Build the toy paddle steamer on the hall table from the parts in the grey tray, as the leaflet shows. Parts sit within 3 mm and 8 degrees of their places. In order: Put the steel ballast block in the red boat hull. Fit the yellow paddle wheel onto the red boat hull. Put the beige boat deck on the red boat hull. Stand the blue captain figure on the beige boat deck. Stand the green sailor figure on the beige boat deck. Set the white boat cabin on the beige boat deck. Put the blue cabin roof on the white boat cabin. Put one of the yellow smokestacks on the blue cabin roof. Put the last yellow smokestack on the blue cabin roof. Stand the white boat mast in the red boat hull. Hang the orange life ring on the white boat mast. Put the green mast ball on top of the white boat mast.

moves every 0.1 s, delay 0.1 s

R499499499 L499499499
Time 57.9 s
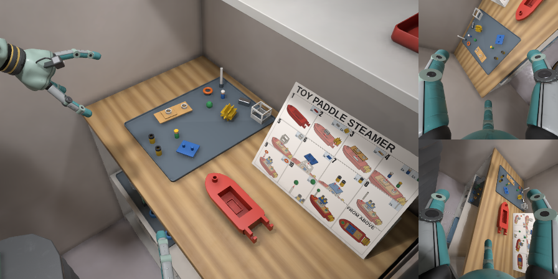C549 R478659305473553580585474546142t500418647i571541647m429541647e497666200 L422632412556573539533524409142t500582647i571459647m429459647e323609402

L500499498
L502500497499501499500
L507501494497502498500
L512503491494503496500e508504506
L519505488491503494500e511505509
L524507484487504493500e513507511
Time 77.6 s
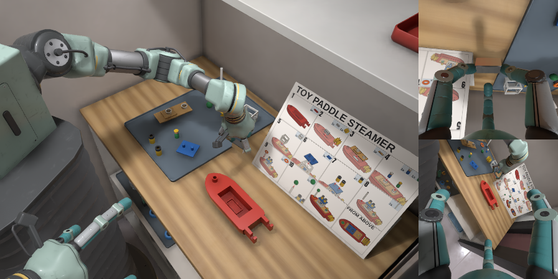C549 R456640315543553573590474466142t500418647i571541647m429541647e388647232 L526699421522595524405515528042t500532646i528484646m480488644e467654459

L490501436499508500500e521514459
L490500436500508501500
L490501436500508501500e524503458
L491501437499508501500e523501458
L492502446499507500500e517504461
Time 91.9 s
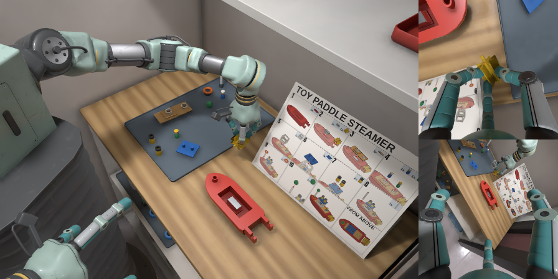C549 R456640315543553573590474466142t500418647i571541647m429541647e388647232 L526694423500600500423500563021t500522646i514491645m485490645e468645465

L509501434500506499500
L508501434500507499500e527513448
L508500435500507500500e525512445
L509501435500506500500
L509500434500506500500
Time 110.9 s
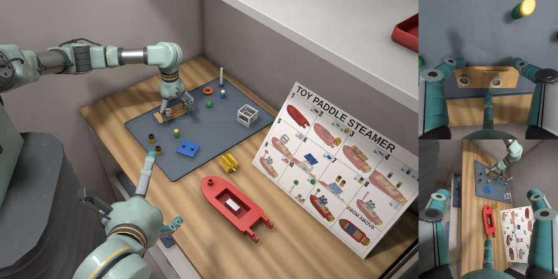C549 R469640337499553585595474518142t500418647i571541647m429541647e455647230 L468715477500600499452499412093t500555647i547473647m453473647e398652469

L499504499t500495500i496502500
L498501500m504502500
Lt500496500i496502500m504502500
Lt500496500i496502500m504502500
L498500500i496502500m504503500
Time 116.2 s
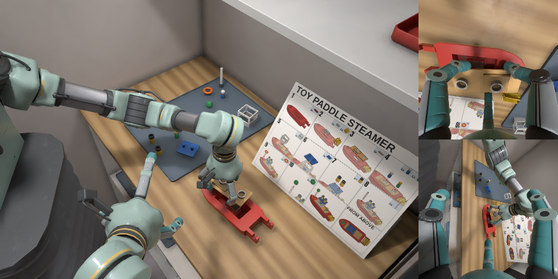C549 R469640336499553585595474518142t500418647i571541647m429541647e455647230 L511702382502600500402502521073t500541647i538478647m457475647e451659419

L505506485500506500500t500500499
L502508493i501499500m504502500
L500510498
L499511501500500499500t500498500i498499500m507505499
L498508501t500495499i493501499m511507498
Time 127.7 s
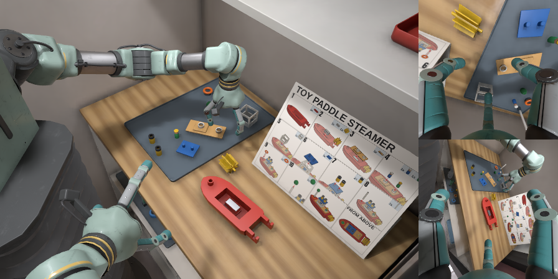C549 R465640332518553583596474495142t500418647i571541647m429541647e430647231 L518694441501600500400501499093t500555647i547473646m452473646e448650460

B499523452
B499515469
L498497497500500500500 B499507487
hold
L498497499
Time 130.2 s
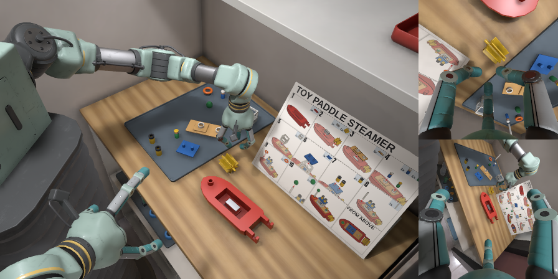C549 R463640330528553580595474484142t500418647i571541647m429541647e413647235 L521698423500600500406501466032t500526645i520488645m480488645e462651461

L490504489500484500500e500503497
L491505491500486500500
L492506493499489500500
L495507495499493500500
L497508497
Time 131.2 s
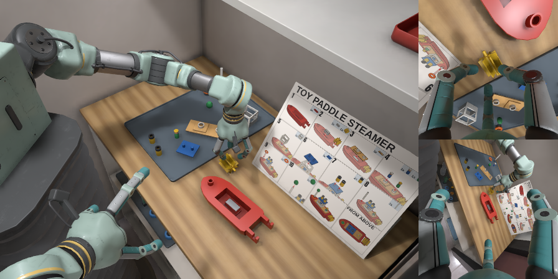C549 R463640330528553580595474484142t500418647i571541647m429541647e413647235 L517703418500600500416500446042t500529647i525485647m475485647e461654460

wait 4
L499503500
L498507499
L498513499
L498515499
L499514499
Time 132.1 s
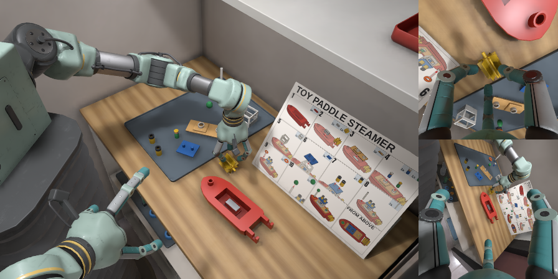C549 R463640330528553580595474484142t500418647i571541647m429541647e413647235 L517708418500600500416500446042t500529647i525485647m475485647e460656459

L499509499t500496500i496502500m504502500
L499504499t500495500
L498500499t500495500i496503500m504503500
Lt500501500i496503500m504503500
L497500500t500498499i498501499m502501499
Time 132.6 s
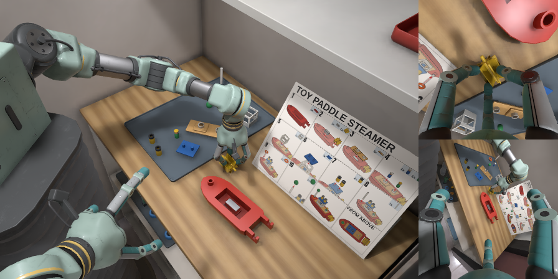C549 R463640330528553580595474484142t500418647i571541647m429541647e413647235 L517710418500600500416500446034t500526647i522487647m478487647e459658458

Lt500495498i495503498m505503498
Lt500493498i493504497m507503497
hold
hold
hold
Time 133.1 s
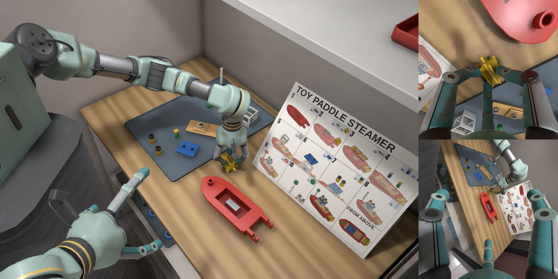C549 R463640330528553580595474484142t500418647i571541647m429541647e413647235 L516710418500600500416500446027t500524646i517489645m483489645e459658458

L499497500t500496499m502503499
L499494499t500496499
L499489499
L499484500i497503499e505495499
L499483500t500496499m502502500
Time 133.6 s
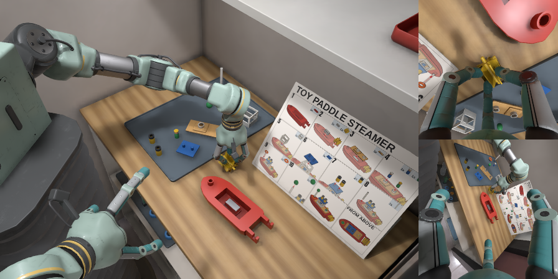C549 R463640330528553580595474484142t500418647i571541647m429541647e413647235 L516708418500600500416500446023t500522646i516490645m484490644e459657459

hold
hold
Lt500495499i496503499m503503499
hold
hold
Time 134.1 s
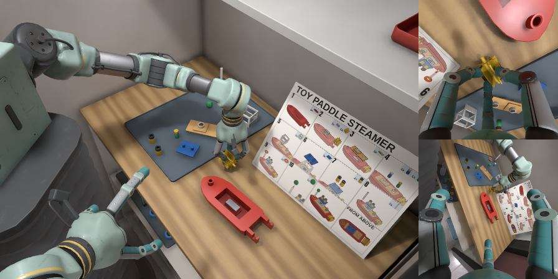C549 R463640330528553580595474484142t500418647i571541647m429541647e413647235 L517705418500600500416500446022t500522647i515490645m485490645e460656459

L499494500t500494498i496504498m504503498
L499489500
L500482498500501500500
L501478495500503500500
L503480487500508500500
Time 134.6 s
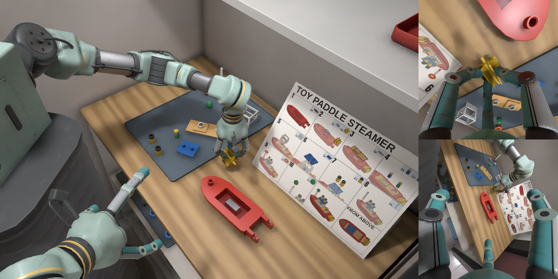C549 R463640330528553580595474484142t500418647i571541647m429541647e413647235 L517701417500600500415500447021t500521647i515490645m486490645e462653460

L505486479501514500500
L508493472500518500500
L509496468500521500500e517506468
L510497467500522500500e516507466
L510497466500522500500e516507464
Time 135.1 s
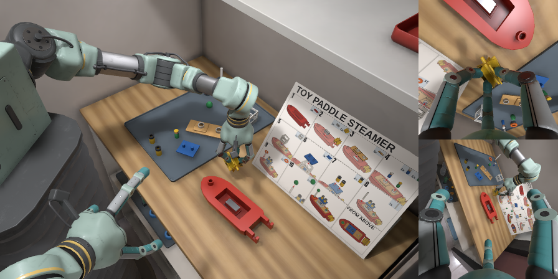C549 R463640330528553580595474484142t500418647i571541647m429541647e413647235 L520698407500600500406500467021t500521647i515490645m486490645e467652454

L510497467500522500500
L510497466500522500500
L509498467501522499500
L510498467500522499500
L509498467500522499500
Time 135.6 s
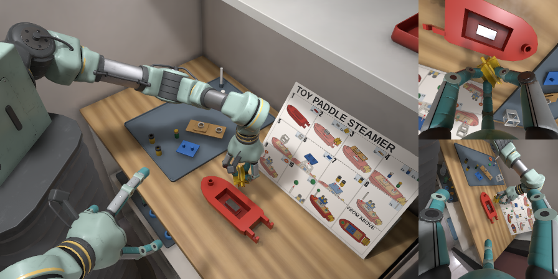C549 R463640330528553580595474484142t500418647i571541647m429541647e413647235 L525697392500600501400500500021t500521647i515490645m486490645e473654439

L510497467500522500500
L509497467500522500500e509501459
L510497467500522500500
L509497467500522500500
L509498467500522499500
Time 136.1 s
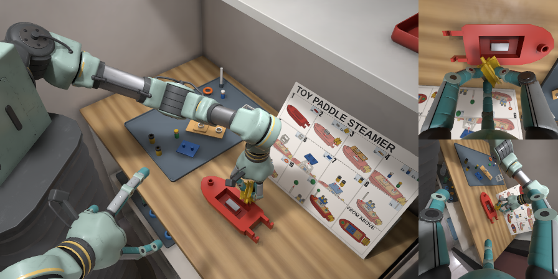C549 R463640329528553580595474484142t500418647i571541647m429541647e413647235 L530697376500600500407499536021t500521647i515490645m486490645e477654420

L509498467500522499500
L510497467500522499500
L510497468500522500500
L509497469500521500500
L507500474500518500500
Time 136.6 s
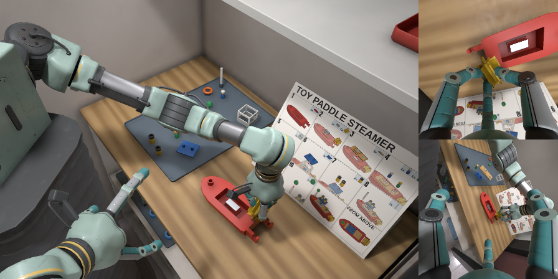C549 R463640329528553580595474484142t500418647i571541647m429541647e413647235 L534697362500600501424499565021t500521647i515490645m486490645e480650405

L505502479500514499500
L502505488500509499500
L500506494
L499505500
L498503501
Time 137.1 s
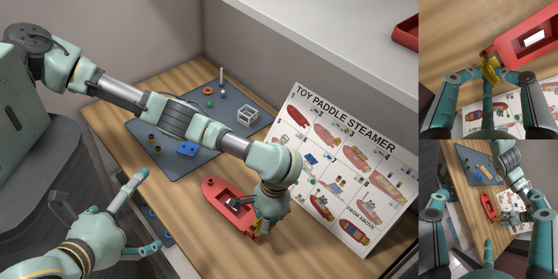C549 R463640329528553580595474484142t500418647i571541647m429541647e413647235 L536699356500600501433499574021t500521647i515490645m486490645e480648398

L498501501
L498500501
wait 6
L498498502
L498497503
hold
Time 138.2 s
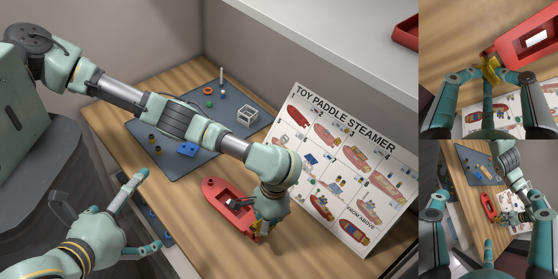C549 R463640329528553580595474484142t500418647i571541647m429541647e413647235 L536700356500600501433500574021t500521647i515490645m486490645e480648398

hold
L498498502
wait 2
L498499501499501501500
L497499501498501502500
hold
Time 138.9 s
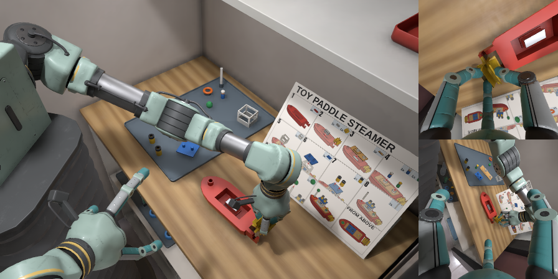C549 R463640329528553580595474484142t500418647i571541647m429541647e413647235 L536700356500600500433500575021t500521647i515490645m486490645e480648399

L497498501498500502500
L497499502
L498500502
L498502502
L498503501
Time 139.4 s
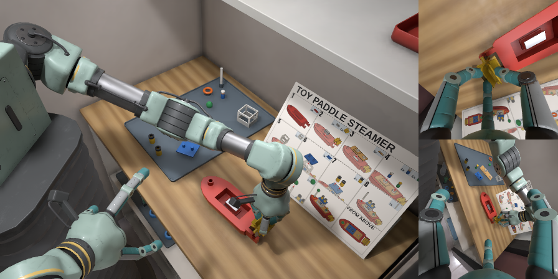C549 R463640329528553580595474484142t500418647i571541647m429541647e413647235 L536700356497600498434500575021t500521647i515490645m486490645e480648399

L498503501
L498502501
hold
hold
hold
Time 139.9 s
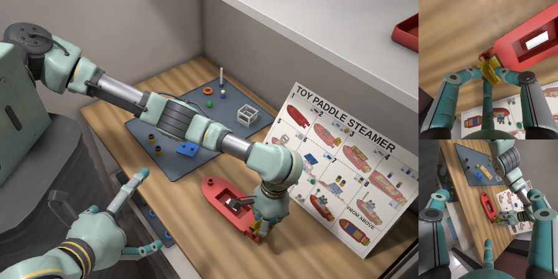C549 R463640329528553580595474484142t500418647i571541647m429541647e413647235 L536702356497600498434500575021t500521647i515490645m486490645e480649399

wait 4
L498501501
L498503500
L498507500
L498508500
L498509501
L498508501
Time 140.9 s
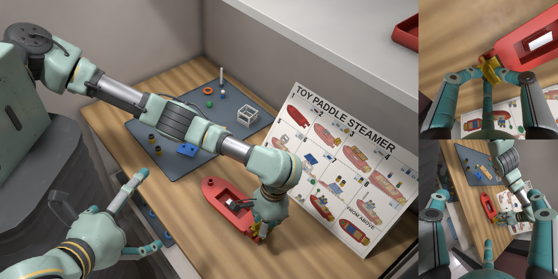C549 R463640329528553580595474484142t500418647i571541647m429541647e413647235 L536705356497600499434499575021t500521647i515490645m486490645e479649398

L498508501
L498507502
L498505502
L498503501
L498501501
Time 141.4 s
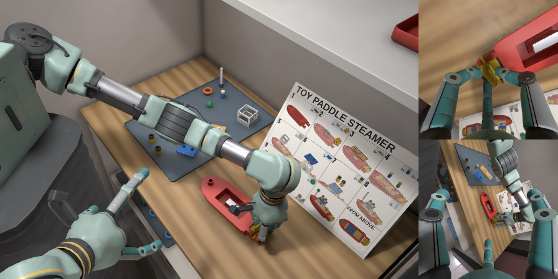C549 R463640329528553580595474484142t500418647i571541647m429541647e413647235 L536709356497600498434499575021t500521647i515490645m486490645e479650397

hold
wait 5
Lt500496498i498503498m501502499
L499498501t500501499i503500500m496499501
L499498500t500508500i510496501m489496502
Lt500509501i512495502m487494502
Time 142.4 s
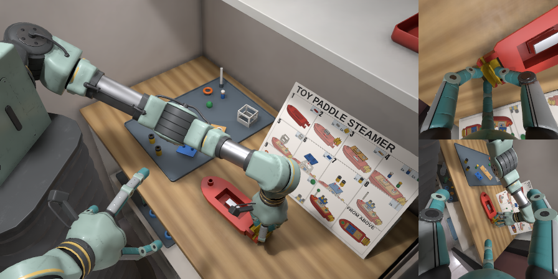C549 R463640329528553580595474484142t500418647i571541647m429541647e413647235 L536709356497600498434500575022t500522646i515490645m486490645e479650397

L499499500t500509500i512495501m487494501
Lt500508501i506497501m490494501
L499500501t500507501i502499500m492495501
Lt500504501m496498501
L498496501t500501500i498501499m499499500
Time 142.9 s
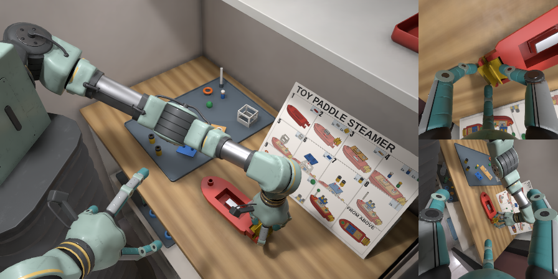C549 R463640329528553580595474484142t500418647i571541647m429541647e413647235 L536709355498600499434499575048t500532647i528484647m472484646e479649396

L498492502t500494498i493504498m507504498
L497485503t500489497i488507496m514508496
L496479507500498500500t500488496i487508495m515509495
L490480520500494500500t500499500i498501499m504502499
L484486535500489500500t500519502i518489503m484490503
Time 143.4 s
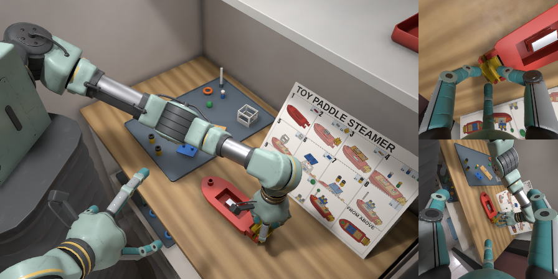C549 R463640329528553580595474484142t500418647i571541647m429541647e413647235 L536704356498600498433500574025t500523644i516491643m482490643e479650400

L478493550500486500500t500531503i530482504m471483504
L475496557500483500500t500527502i528484503m473485503
L474498561501482500500t500515500
L474498561501482501500
L474498560501482501500
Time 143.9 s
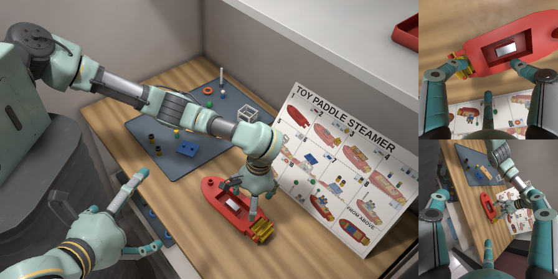C549 R463640330528553580595474484142t500418647i571541647m429541647e413647235 L528702375499600498419500559088t500553647i545474647m455474647e475658420

L474498559500482501500e480503557
L474499559500482500500e477501556
L474498560500482500500e475499554
L474498560501482500500e474495553
L474498559501482501500e472492550
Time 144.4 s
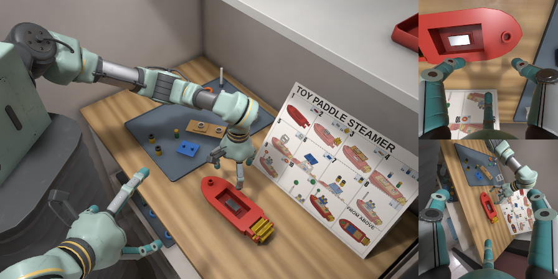C549 R463640330528553580595474484142t500418647i571541647m429541647e413647235 L517702404500600499406500533093t500555646i547473647m453473647e463659452

L475498559501482501500e470490548
L475498559500482500500e468488546
L474498559501482500500e466487544
L474498559501483500500e465485542
L475498558501483500500e465483538
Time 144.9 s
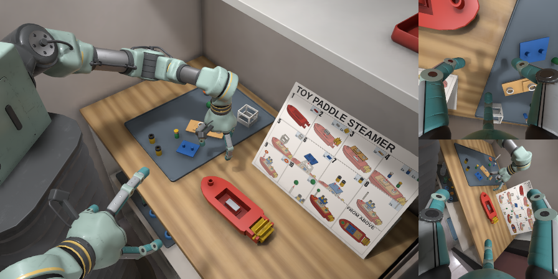C549 R463640330528553580595474484142t500418647i571541647m429541647e413647235 L507702428500600499400500509093t500555646i547473647m453473647e451655469

L476499556501483500500e465481535
L478500549500485500500e469482529
L481501541501487500500e474484523
L486504530500491500500e481491514
L490506521501494500500
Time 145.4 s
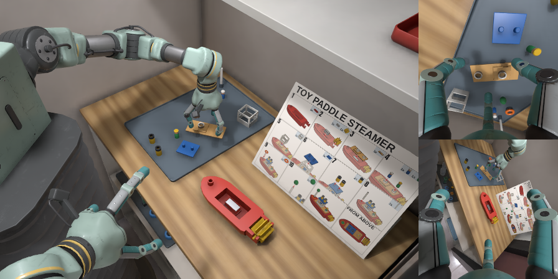C549 R463640330528553580595474484142t500418647i571541647m429541647e413647235 L498702451500600500401500485093t500555646i547473647m453473647e436647485

L494508511500497500500
L497510505
L498510500500499500500
L499509499
L498507499
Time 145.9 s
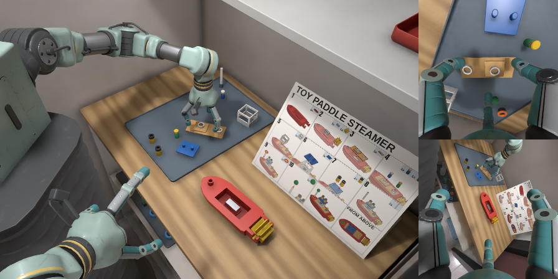C549 R463640330528553580595474484142t500418647i571541647m429541647e413647235 L496706457500600500402500479093t500555646i547473647m453473647e432647487

L498505499
hold
hold
hold
hold
hold
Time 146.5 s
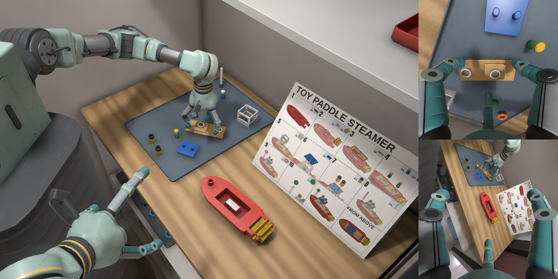C549 R463640330528553580595474484142t500418647i571541647m429541647e413647235 L496709456500600500402500479093t500555646i547473647m453473647e432648486

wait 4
L499499498
hold
hold
hold
L499505498
L499511496
L498518496
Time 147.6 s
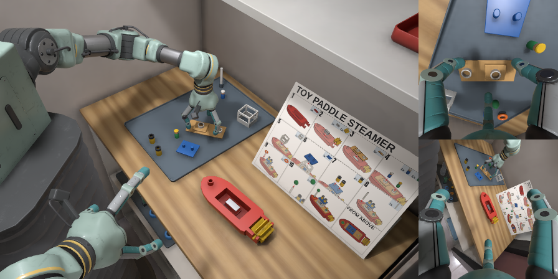C549 R463640330528553580595474484142t500418647i571541647m429541647e413647235 L496710456500600500402500479093t500555646i547473647m453473647e432650485

L499519497
L498516498e499516491
L499510500t500495500i497502499m503501499
L499505500i496502499m504502499
Lt500495500i496502500m504502500
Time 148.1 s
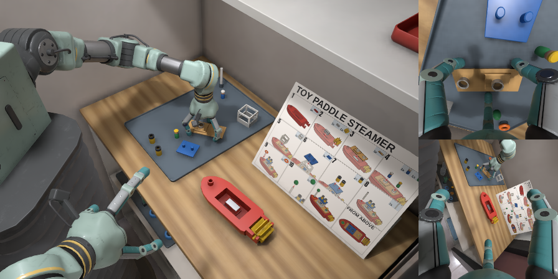C549 R463640330528553580595474484142t500418647i571541647m429541647e413647235 L496717455500600500402500479092t500554646i547473647m453473647e431655483

L499499501t500495500i495502500m505503500
Lt500498500m504502500
L499499501t500494500i491505500m508505500
Lt500492499i488507499m512507499
Lt500492499
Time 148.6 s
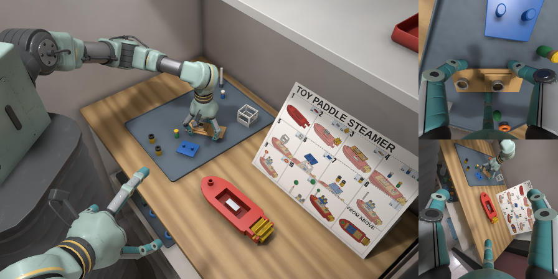C549 R463640330528553580595474484142t500418647i571541647m429541647e413647235 L496717455500600500402500479080t500547646i542476646m458476646e431655483

Lt500491499i489505498m513507498
Li492502499
L499496500i492501499
L499493500t500495499i494499499m511507498
L499487500t500497500i496497500m508507499
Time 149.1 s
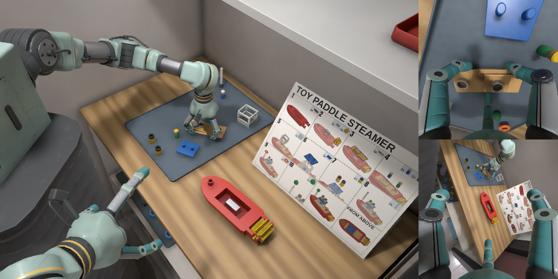C549 R463640330528553580595474484142t500418647i571541647m429541647e413647235 L496717456500600500402500479072t500542646i537481646m459476647e431655483

L499483499t500498500i497496500m506506499
L499485499t500499500i498496500m505506499
hold
Lt500497499i497501499m509504499
Lt500496499i495503499m511505499
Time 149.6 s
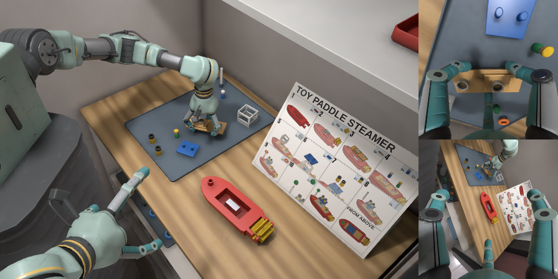C549 R463640330528553580595474484142t500418647i571541647m429541647e413647235 L496713456500600500402500479074t500543647i537479646m457476646e432651484

Lt500495499i494503499m512506499
L499498498
L500497493500502500500i495501500m510507499
L502495485500503500500t500497500i496500500m509506499
L505492471500506500500t500498500i496499500m508505499
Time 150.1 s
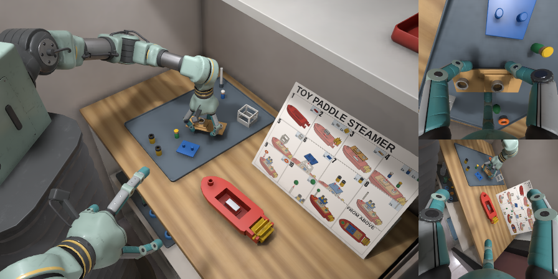C549 R463640330528553580595474484142t500418647i571541647m429541647e413647235 L496712455500600500402500479072t500543646i537481646m459476647e432651484

L508490458500508500500i497499500m507505499e524512480
L511488448500510500500i497498500e530514474
L512487442500511500500m506505500e534514469
L513486440500511500500e537511467
L512487440500511500500m507505499e538509464
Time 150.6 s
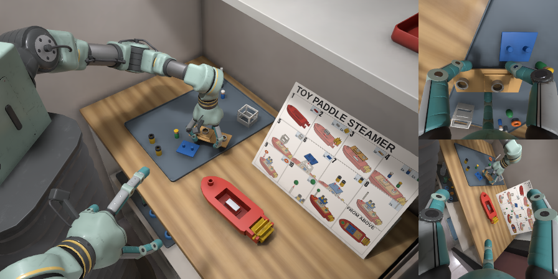C549 R463640330528553580595474484142t500418647i571541647m429541647e413647235 L500708435499600500400499493073t500543647i537480646m458476647e445656474

L513487440500511500500i496500500m508505499e538507462
L512487440500511500500t500497499i496501499m509505498e537505459
L513486440500511500500e536503457
L512486440500511500500m509505499e535502455
L513486441500511500500
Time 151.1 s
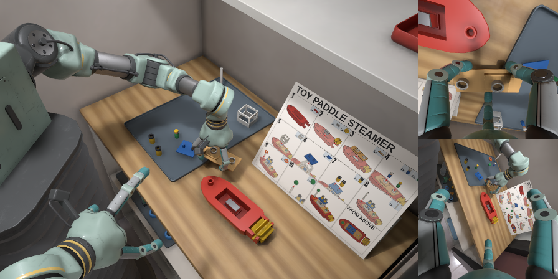C549 R463640330528553580595474484142t500418647i571541647m429541647e413647235 L506703409499600501400499509072t500543646i537481646m458476646e460658456

L512487441500512500500
L512487441500512499500t500496500m509506499
L512488442500511499500i495500500e525498448
L510496451499509499500e517504451
L507506463499507500500t500497500e507510458
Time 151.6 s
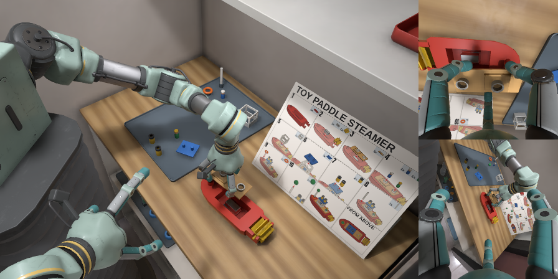C549 R463640330528553580595474484142t500418647i571541647m429541647e413647235 L512699383500600501403499526072t500543646i537481646m458476647e472657436

L503518479t500498499i496499499m507506499e497516471
L500524491t500499500i498498500m506505500e491519480
L499522498i499497500e490517488
L499514501t500498500i497498500e493511492
L499505501t500495499i495500499m510506498
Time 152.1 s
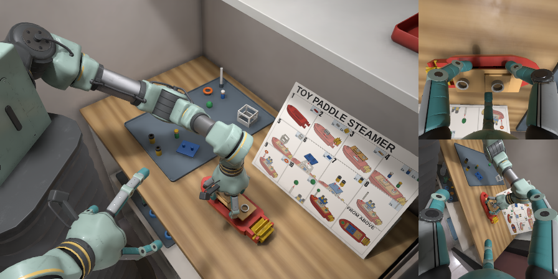C549 R463640329528553580595474484142t500418647i571541647m429541647e413647235 L513706375499600501405499531073t500544647i537480646m458476647e470663428

L499501501i494502499m511506498
Li495502499
Lm510506499
Lt500497500i496499500m508505499
Lt500498500i497498500m507505499
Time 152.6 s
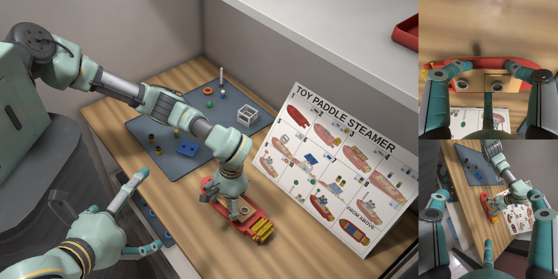C549 R463640329528553580595474484142t500418647i571541647m429541647e413647235 L513708375499600500405499531072t500543646i537481646m459476647e469664428

Lt500499500i498498500m506505499
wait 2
Lt500497499i496499499m507505499
Lt500496499i495500499m508505499
L499499502m509506499
hold
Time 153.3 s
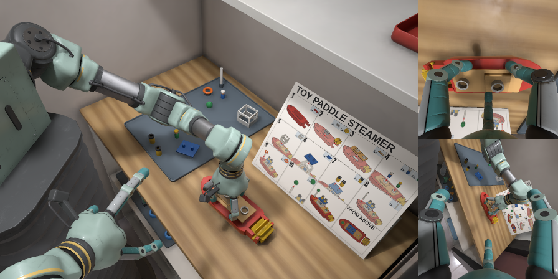C549 R463640329528553580595474484142t500418647i571541647m429541647e413647235 L513708375499600500405499531072t500543646i537481646m458476647e469664428

hold
L499498501
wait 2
L500499500
L500500500501499499500
L501502500
L500502500500498499500
